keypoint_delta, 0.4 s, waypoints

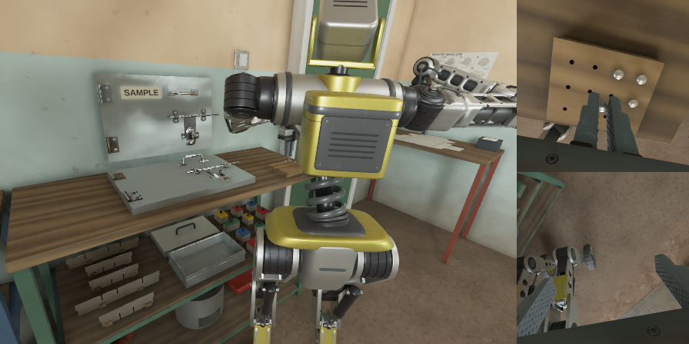R 546 161 904, 0 100 0, 100 0 2, 110. L 158 339 1113, 0 100 0, 77 -1 64, 10. Base. Camera 415, 2 36 93, 100 -6 0

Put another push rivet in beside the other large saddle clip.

R499500500 L343481446493501494508500507 B500500500
